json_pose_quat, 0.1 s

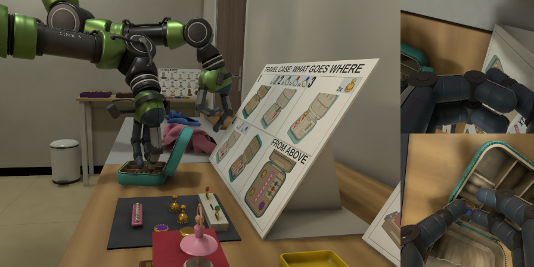R 485 -9 848, 0 0 -100, -60 80 1, 6, tips 0 -9 146, 12 17 147, -12 9 146. L 598 164 907, -17 -24 -96, 93 28 -23, 0, tips 0 28 145, 12 22 98, -12 22 97. Base. Camera 633 -632 1040, -6 98 -20, 100 7 3
{"right": {"position": [0.485, -0.009, 0.848], "rotation": [0.001, 0.316, -0.949, -0.003], "gripper": 0.006, "thumb": [0.000, -0.009, 0.146], "index": [0.012, 0.017, 0.147], "middle": [-0.012, 0.009, 0.146]}, "left": {"position": [0.598, 0.164, 0.907], "rotation": [0.004, 0.583, 0.799, -0.150], "gripper": 0.000, "thumb": [0.000, 0.028, 0.145], "index": [0.012, 0.022, 0.098], "middle": [-0.012, 0.022, 0.097]}, "base": [0.000, 0.000, 0.000]}

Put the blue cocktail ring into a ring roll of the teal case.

{"right": {"gripper": 0.007, "index": [0.012, 0.019, 0.147], "middle": [-0.012, 0.011, 0.146]}, "left": {"gripper": 0.001, "thumb": [0.000, 0.027, 0.146], "middle": [-0.012, 0.022, 0.098]}}
